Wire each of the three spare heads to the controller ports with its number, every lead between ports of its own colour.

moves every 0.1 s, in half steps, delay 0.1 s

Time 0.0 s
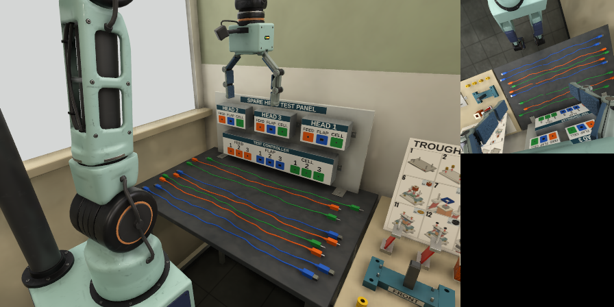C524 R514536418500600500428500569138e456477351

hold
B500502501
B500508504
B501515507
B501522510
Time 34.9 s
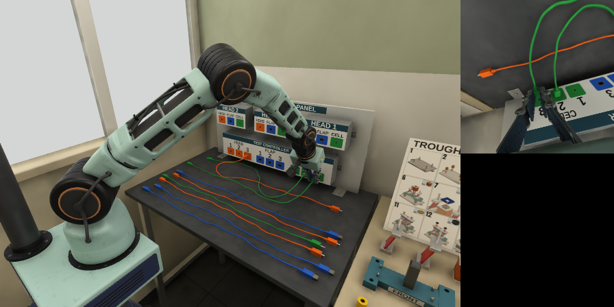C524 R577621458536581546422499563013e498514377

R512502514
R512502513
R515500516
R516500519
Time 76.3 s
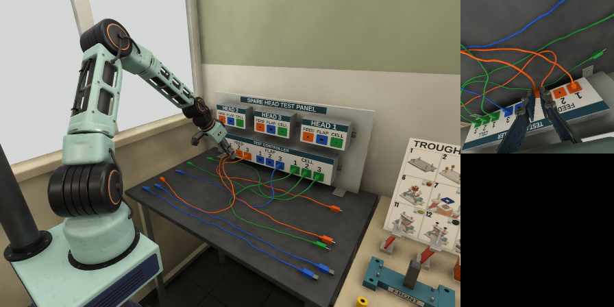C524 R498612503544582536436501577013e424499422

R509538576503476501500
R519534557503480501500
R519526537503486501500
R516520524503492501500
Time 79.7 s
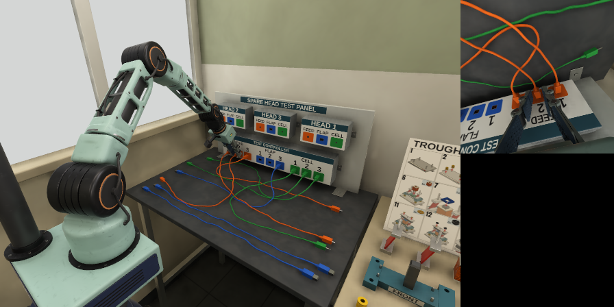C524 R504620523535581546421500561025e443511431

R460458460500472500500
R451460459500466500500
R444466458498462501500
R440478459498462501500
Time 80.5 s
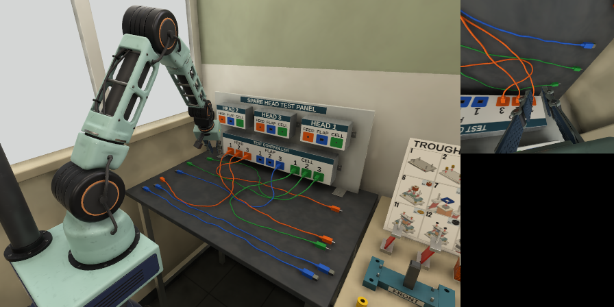C524 R480610506509581558401500515025e458493404

R430510466498462501500
R430512466501462502500
R432510465501464502500
R430510466499462503500
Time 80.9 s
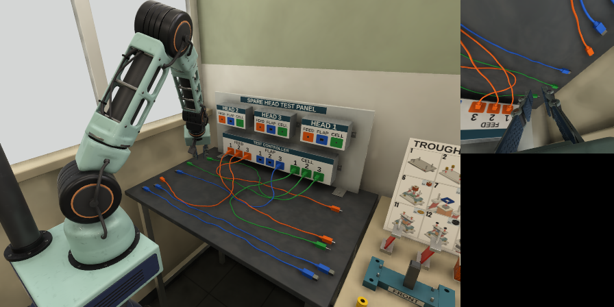C524 R465612498493581558401501488025e467494396

R430510466498462501500
R432512465500464500500
R430512466501464502500
R432512465499462503500
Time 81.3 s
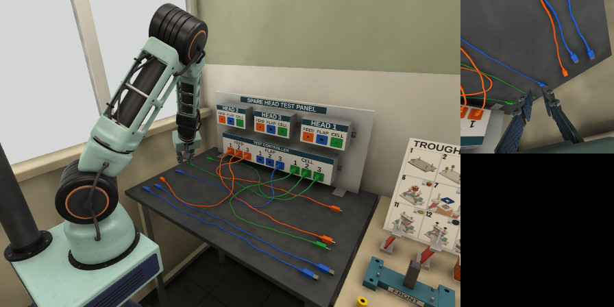C524 R449615491478582553408501461025e475496391

R434514464498464501500
R430516466500464500500
R431518468500462500500
R442524469499466503500
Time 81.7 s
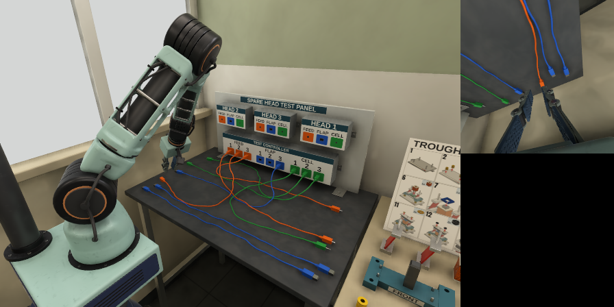C524 R434618483464582545423501437025e482501390

R458532476499472503500
R470532484500478500500
R482528492500488500500
R491520495500494500500
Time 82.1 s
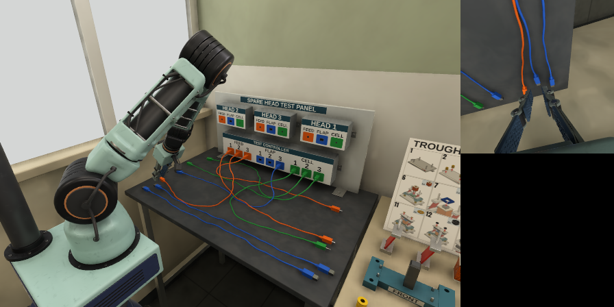C524 R425624479456582537436501423025e487509394

hold
hold
R500500500
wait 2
R498516501
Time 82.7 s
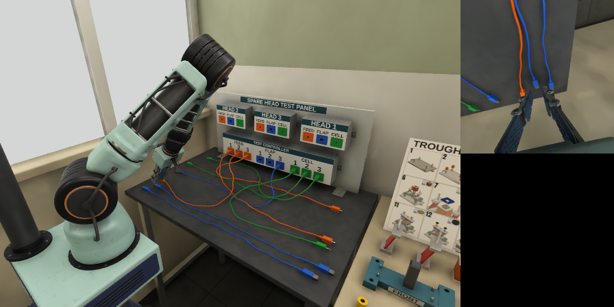C524 R424626478455582536438500422025e488511396

R499532503498502501500
R499536503
R499530503
R500524500
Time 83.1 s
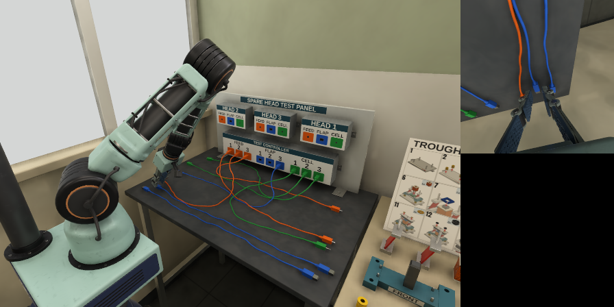C524 R424632479455582536437499422025e488513400

R500518500
R500508500
R500502500
hold
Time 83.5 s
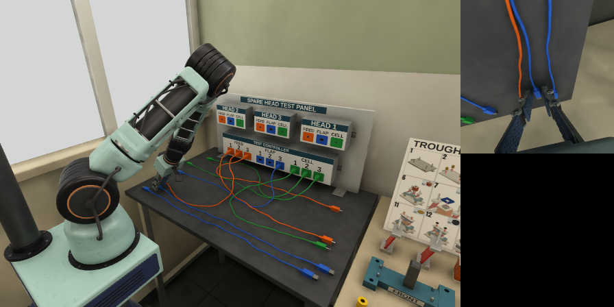C524 R424635479455582536437500422025e488515402

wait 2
R500502500500500500490
R500502500500500500490
R500502500500500500477
R500502500
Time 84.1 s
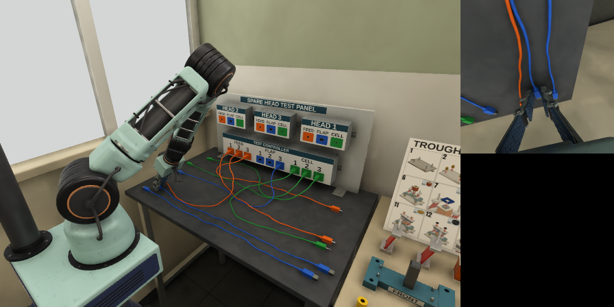C524 R424635479455582536437500422015e488515402

hold
hold
hold
hold
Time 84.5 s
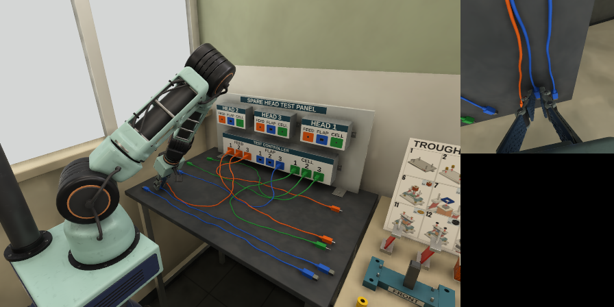C524 R424636479455582536437500422013e488515402

R502478499500506500500
R504450500500514500500
R512426502498524501500
R523418504498532501500
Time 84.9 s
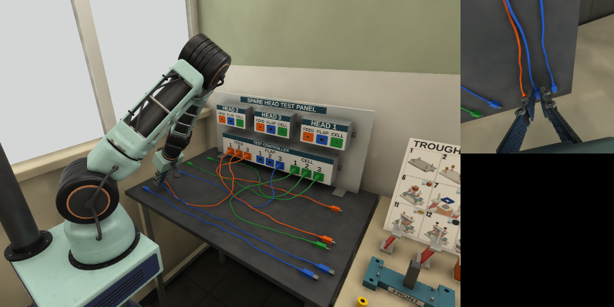C524 R425628479458582539431500427013e486510399

R548434507500536500500
R572456512500536500500
R588476514501536502500
R592486515500536500500
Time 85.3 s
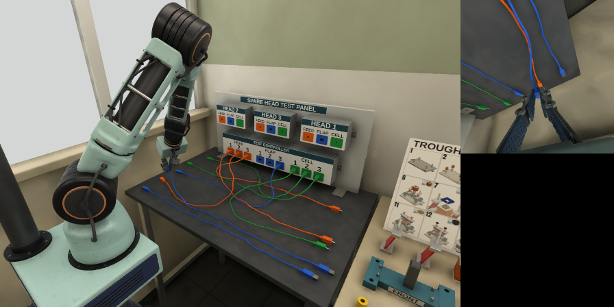C524 R437615481470582549414500448013e477497388

R594492514500536500500
R595494516500536500500
R597494515499536498500
R594492514499536498500
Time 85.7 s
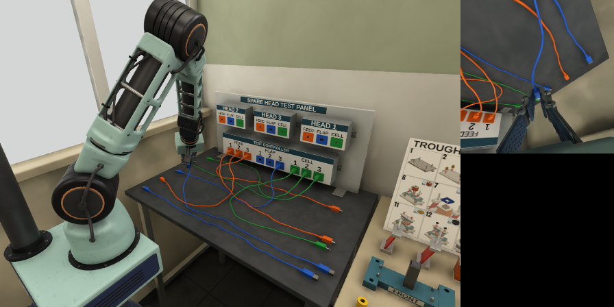C524 R458613484484582555404499474013e475494383

R594490514499538498500
R596492513499538498500
R596492513499538498500
R594492514499536498500
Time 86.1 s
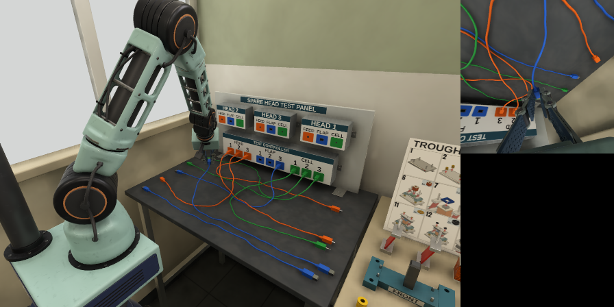C524 R479611486500582557400499501013e471492385

R594492514499536498500
R594496514502538499500
R593500516502538499500
R593508521499536498500
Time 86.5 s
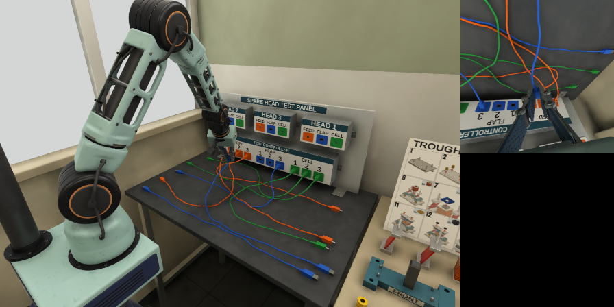C524 R500610489516582555404499529013e466491391

R584524531499536498500
R575538536499536498500
R558540537499532498500
R543536532499526498500
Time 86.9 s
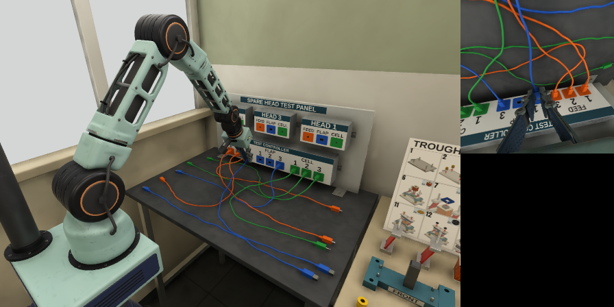C524 R518616496530582548415499553013e463497406

R529530525499518498500
R518522519499510498500
R508512510
hold
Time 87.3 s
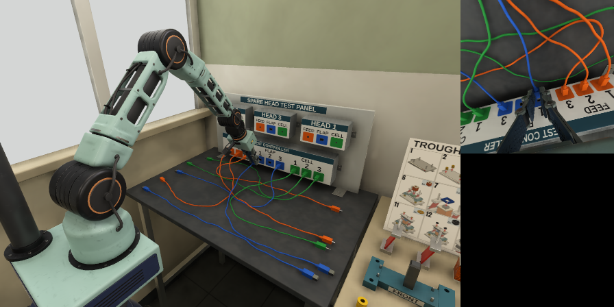C524 R524621501536582544422500563013e459504418

hold
hold
R503500503501500502500
R509500507
R512500513
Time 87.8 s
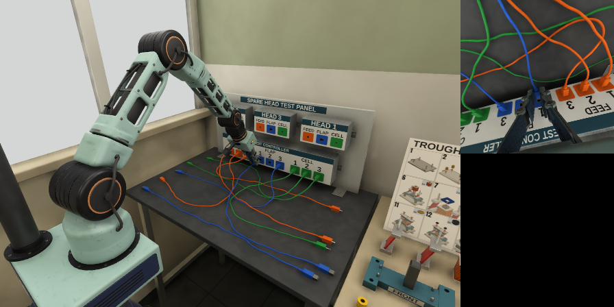C524 R524621502536582544422500563013e459505418

R512500514
R508500510
R504500505502498499500
hold
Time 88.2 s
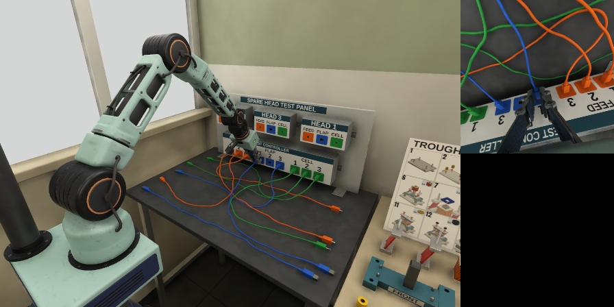C524 R527621504535582544422500563013e461506419

R501500504
R502500506
R506500509
R510502515
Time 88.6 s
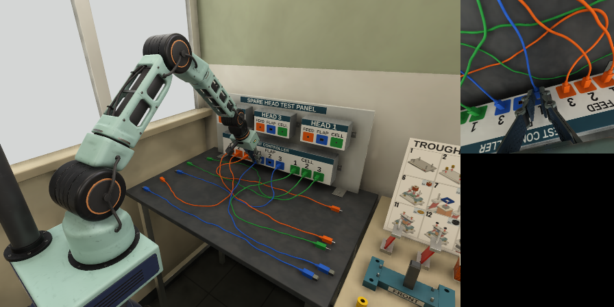C524 R527621504535582545422500562013e462507419

R515502520
R515502522
R519502525
hold
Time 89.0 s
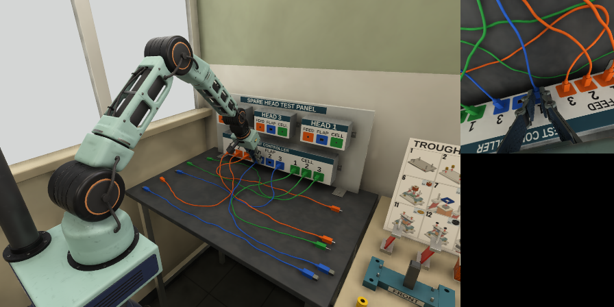C524 R528621505535583544422500562013e463508420

R505502507
R497502497
R496500495
R496500495
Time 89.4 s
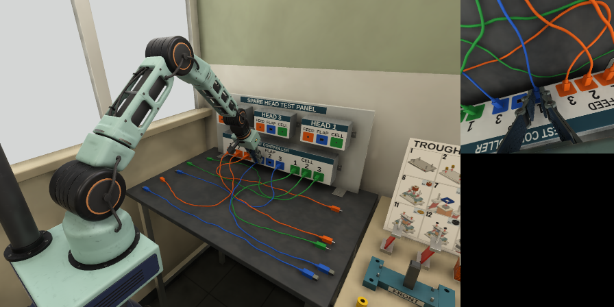C524 R528621506535582545422499562013e462508419

hold
hold
R499498498500500500500
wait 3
R500500500
hold
hold
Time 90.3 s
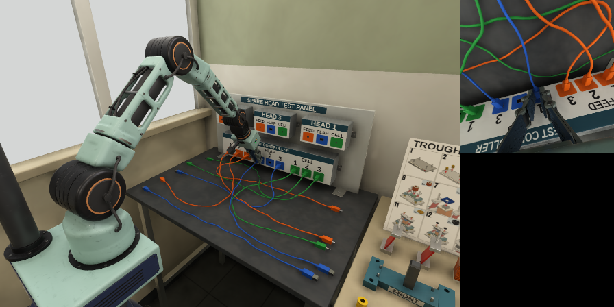C524 R528621506536582545422499562013e462508419

hold
R500500500500500500512
hold
hold
hold
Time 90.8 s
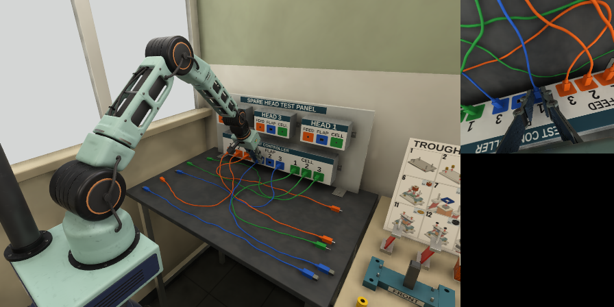C524 R528621506536582545422499562024e462508419

R496496495500502500500
R487482477500506500500
R476466456498514501500
R474454435498524501500
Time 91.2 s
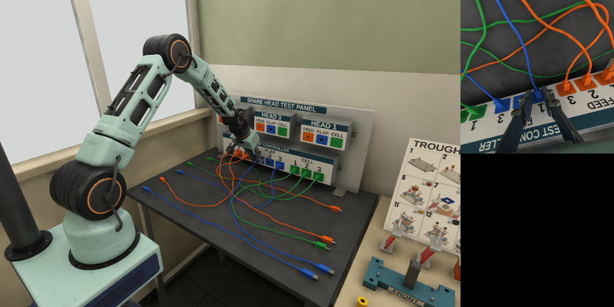C524 R527620503536582544423499564025e460505419

R479452420500530500500
R492466406500534500500
R504484399498534501500
R514498395498534501500
